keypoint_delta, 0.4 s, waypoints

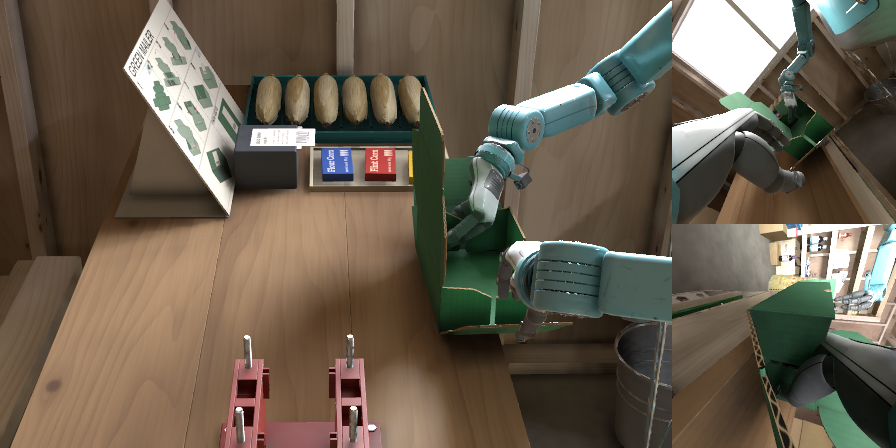R 166 748 1301, -73 68 -6, 7 -2 -100, 0, tips 11 40 123, 18 52 125, 4 52 124. L 218 640 946, -9 94 34, 6 34 -94, 44, tips 15 -18 125, 21 -76 125, 4 -77 125. Base. Camera 772, 0 48 88, 100 0 0

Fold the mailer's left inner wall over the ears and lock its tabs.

R500513502499499501499499501t507522491i501485493m500494497 L496509467509501513508489518t500501500i500499500m500500500
